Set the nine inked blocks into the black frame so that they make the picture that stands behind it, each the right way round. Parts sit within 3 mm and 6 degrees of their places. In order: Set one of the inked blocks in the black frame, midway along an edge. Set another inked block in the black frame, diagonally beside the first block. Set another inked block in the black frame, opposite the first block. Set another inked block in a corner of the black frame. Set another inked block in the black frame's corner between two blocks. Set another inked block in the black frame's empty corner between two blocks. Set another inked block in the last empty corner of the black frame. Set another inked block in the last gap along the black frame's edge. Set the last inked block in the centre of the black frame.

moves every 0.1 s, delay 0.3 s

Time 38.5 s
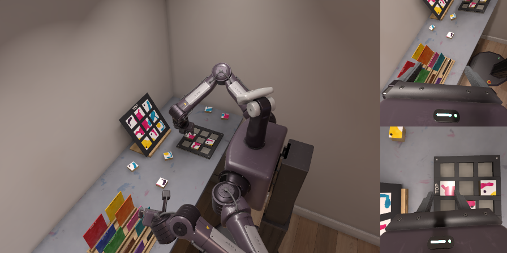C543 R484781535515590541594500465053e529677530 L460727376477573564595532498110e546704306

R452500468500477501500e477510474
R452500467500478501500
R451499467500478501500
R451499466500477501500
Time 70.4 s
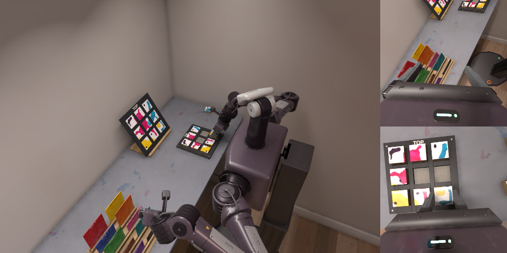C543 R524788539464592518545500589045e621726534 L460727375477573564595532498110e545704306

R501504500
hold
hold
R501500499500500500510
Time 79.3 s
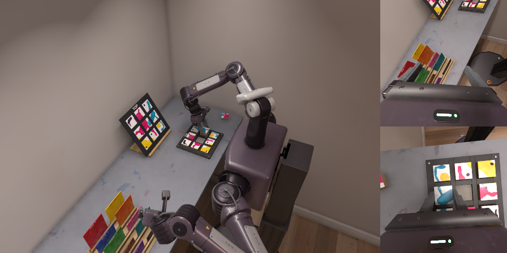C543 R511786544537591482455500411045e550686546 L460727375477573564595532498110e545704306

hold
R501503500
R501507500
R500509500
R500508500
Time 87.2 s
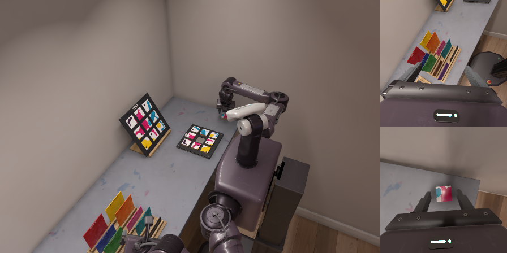C543 R546786585507592538598500481064e602716520 L449727354477573564595532498110e534704284

hold
R500499498
R499499498
hold
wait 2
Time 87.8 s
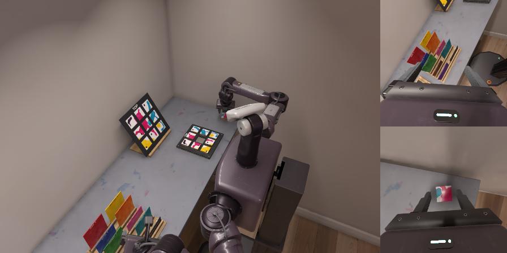C543 R546786585507592538598500481064e602716520 L449727354477573564595532498110e534704284

R502507499
R502515500
R501516500
R500512500500500500460
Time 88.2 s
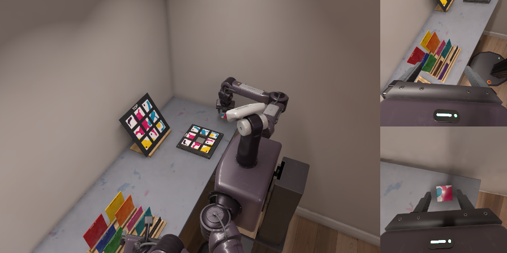C543 R545786585507592538598500481064e602716520 L449727354477573564595532498110e534704284

R501506499501500500460
R501501498501500500460
hold
R500499499500500500460
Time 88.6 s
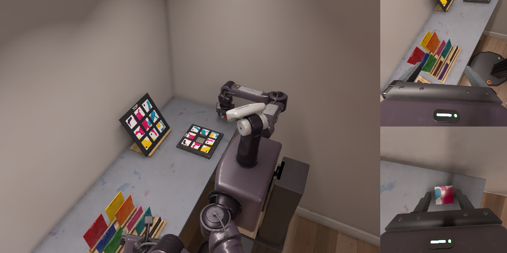C543 R546793586508592538598500481064e601715521 L449727354477573564595532498110e534704284

R500499500500500500490
R500498499500500500490
R501494499500500500490
R499488499
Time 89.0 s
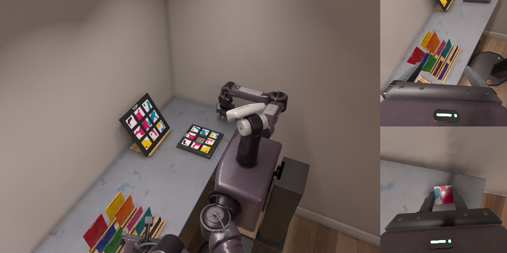C543 R546793585508592539598500481045e601715520 L449727354477573564595532498110e534704284

R491481500
R480475501
R467475499
R456478494500501500500
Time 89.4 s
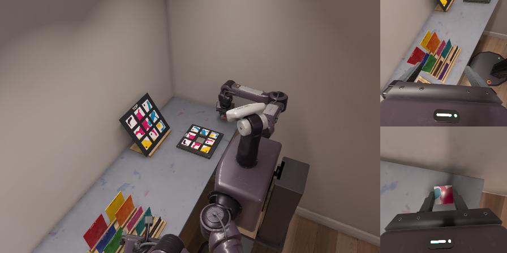C543 R545790586508592538598500481045e601715520 L449727354477573564595532498110e534704284

R451486485499502500500
R452492477497503501500e460478513 Le500500500
R457496469496505501500e463475508
R461497464496506501500e463475505
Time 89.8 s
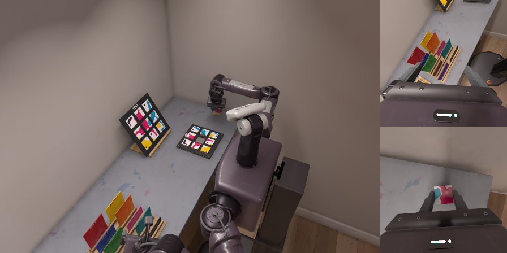C543 R529780584508592538598500480045e591710526 L449727354477573564595532498110e534704284

R467500457496509501500e464476502
R470499454496513502500e466479500
R475499451495517502500e467479497
R479500450495521502500e466480495
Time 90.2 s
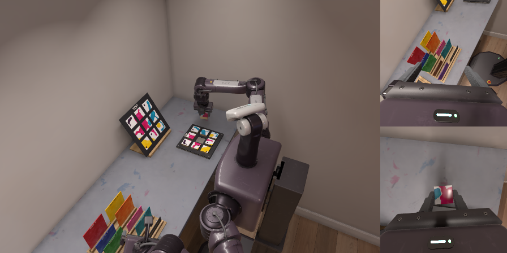C543 R510779570510594532596500472045e574701530 L449727353477573564595532498110e534704284

R486499454497525502500e470483494
R491500460498527501500e475486494
R496500468499527501500e479489494
R500500474500527500500e483492495
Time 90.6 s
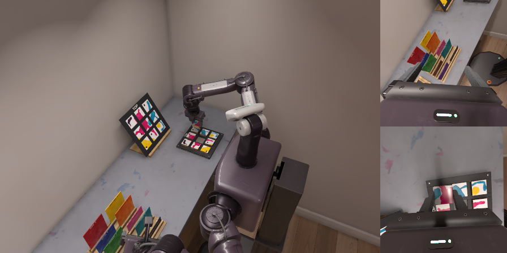C543 R500779552514596524587500450045e559691529 L449727353477573564595532498110e534704284

R502499479500527500500e486493495
R504499483500527499500e488494495
R505499488501528498500e489495496
R506499491501528497500e490495496
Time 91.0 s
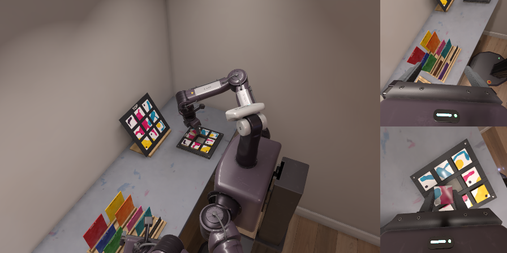C543 R497779536522596515555500417045e550686527 L449727353477573564595532498110e534704284

R507500493500527497500e492497497
R508500495500526497500e495498498
R509500498500527497500e496500499
R509502499500526496500e497501499
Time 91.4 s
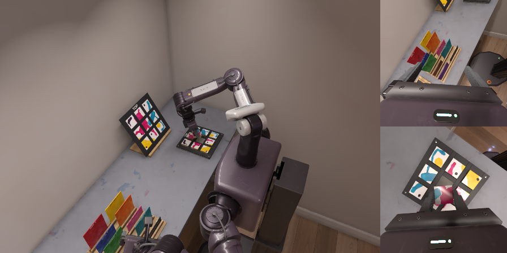C543 R499779531530595505516500401045e546683525 L449727353477573564595532498110e534704284

R509506501499525496500e497505501
R508509501499522496500
R506511501499516497500
R504511501499510499500
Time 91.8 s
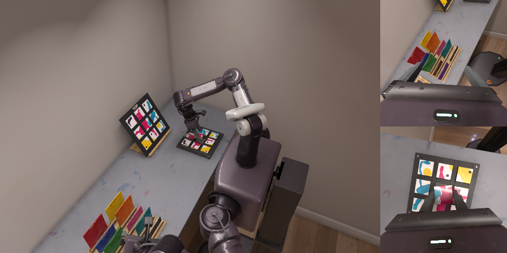C543 R503780530535593491476500403045e544683524 L449727353477573564595532498110e534704284

R502509501
R501506500
R500503499
R500500499501500500500
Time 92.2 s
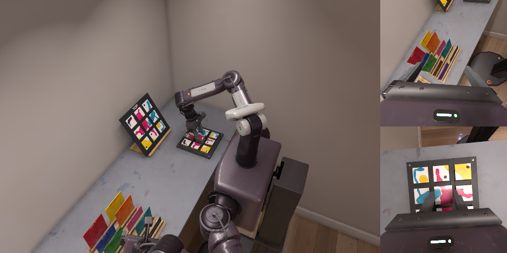C543 R505785530535592482455500411045e544687526 L449727353477573564595532498110e534704284

hold
hold
hold
hold
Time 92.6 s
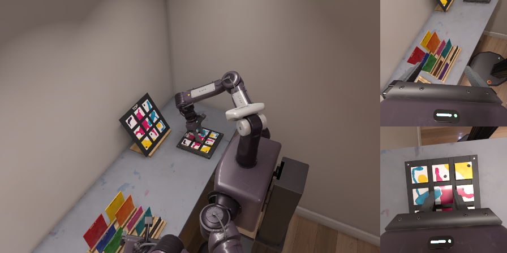C543 R504786530535592483455500411045e544688526 L449727353477573564595532498110e534704284

R502500500
R502500501
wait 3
R500503500
R500507501
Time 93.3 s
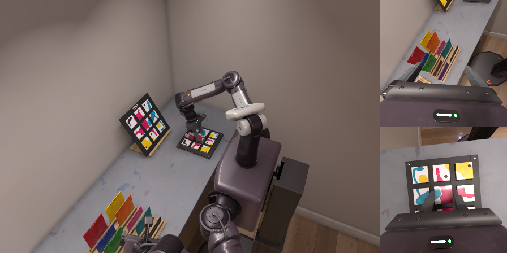C543 R505787531535592483455500411045e544688526 L449727353477573564595532498110e534704284

R500509501
R500508500
R501506500
R501504500
R501502499
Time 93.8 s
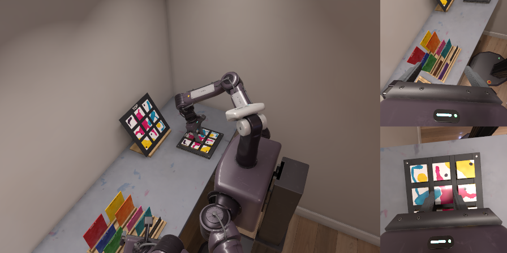C543 R504789531535592483455500411045e543689526 L449727353477573564595532498110e534704284

hold
hold
hold
R501500500500500500510
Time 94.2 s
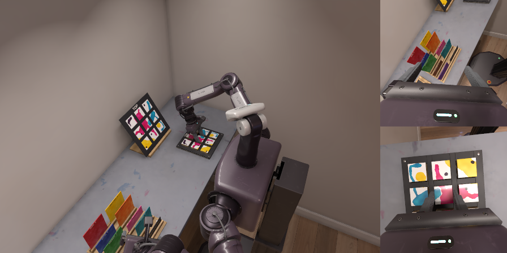C543 R504791531535592483455500411045e542690526 L449727353477573564595532498110e534704284

R501500500500500500508
hold
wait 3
R501497500
R501493499
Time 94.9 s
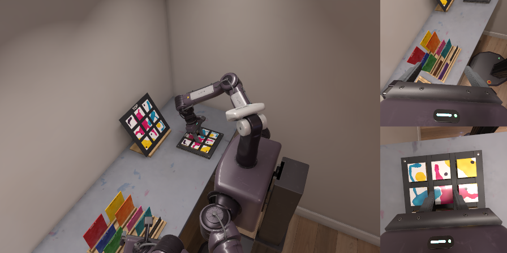C543 R504791531535592483456500410053e542691526 L449727353477573564595532498110e534704284

R500486498
R497479496
R490473489500500500511e494484493
R480469480e485478487
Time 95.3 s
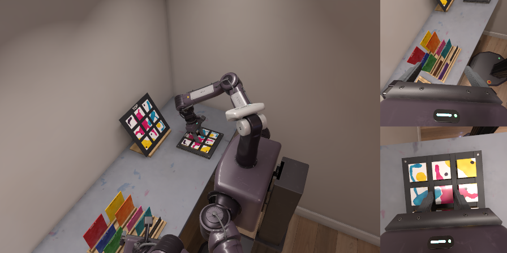C543 R504790531535592483455500410053e542690526 L449727353477573564595532498110e534704284

R471468472e478478483
R466470466e472479479
R463471464e468474471
R463472464e468474466
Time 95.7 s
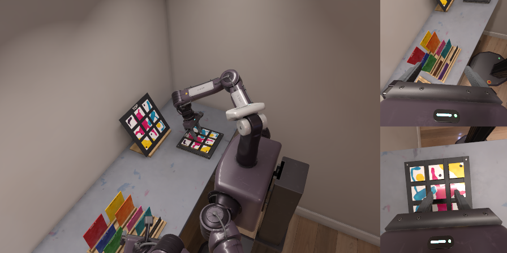C543 R499779527535592483455500410053e540683523 L449727354477573564595532498110e534704284

R464473466e470478465
R467474468e473482465
R473479473e478487469
R482486482e485494479
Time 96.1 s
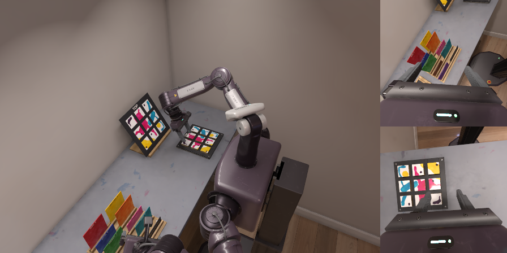C543 R483766511535592483455501410064e527672511 L449727353477573564595532498110e534704284

R491493491e492499489
hold
R501499501
hold
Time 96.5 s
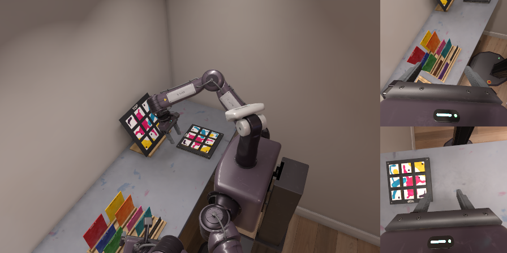C543 R471758500536592483456501410064e518666499 L449727353477573564595532498110e534704285

hold
hold
hold
hold
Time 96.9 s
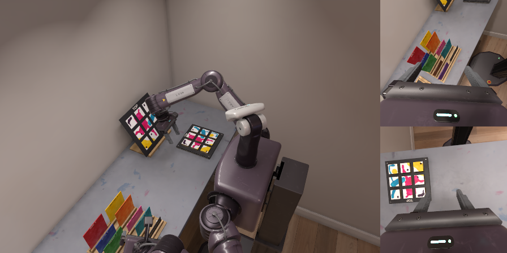C543 R469756499535592483455500411064e517666497 L449727353477573564595532498110e534704285

hold
hold
hold
hold
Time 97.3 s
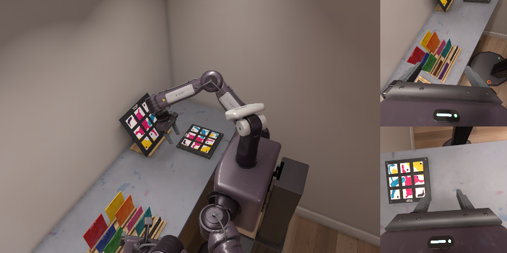C543 R469756499535592483455500410064e517666497 L449727353477573564595532498110e534704284

hold
hold
hold
hold
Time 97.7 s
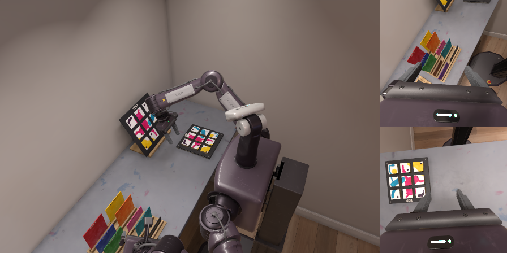C543 R469756499535592483455500410064e517666497 L449727353477573564595532498110e534704284

done
